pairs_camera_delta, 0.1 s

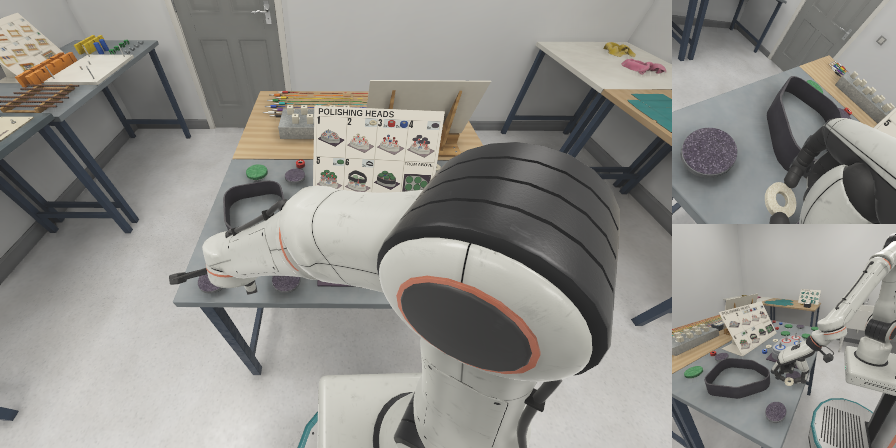R -219 131 757, 0 66 75, -20 -73 65, 19, tips 24 39 154, 24 95 156, 9 63 92, -14 59 82, -31 59 74. Base. Camera 712, 0 -66 -75

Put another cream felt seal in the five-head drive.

position x=+18 y=-40 z=-27 rotation rx=-0.5 ry=-4.0 rz=-4.5 grip=-15 thumb thumb_x=+0 thumb_y=+3 thumb_z=-1 index index_x=+0 index_y=-2 index_z=-1 middle middle_x=+0 middle_y=+0 middle_z=+0 ring ring_x=+0 ring_y=+1 ring_z=+0 little little_x=+1 little_y=+0 little_z=+0 | base forward=+0 left=+0 turn_left=+0.0
